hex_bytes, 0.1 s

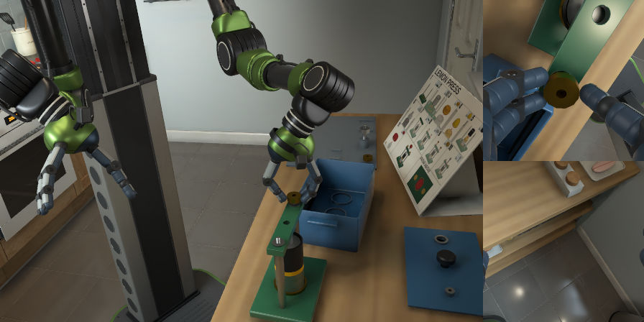R -287 374 621, 29 71 -64, -68 -32 -66, 126, tips 0 -75 146, 12 74 147, -12 74 147. L 60 502 776, -1 100 -1, -100 -1 -6, 27, tips 0 23 144, 12 -21 146, -12 -21 146. Base. Camera 707, -4 47 88, 100 9 0

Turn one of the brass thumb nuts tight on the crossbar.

8008008008008008000008008008008008008008008008008008008008038015E5CBF800800800800800800800800800800800800
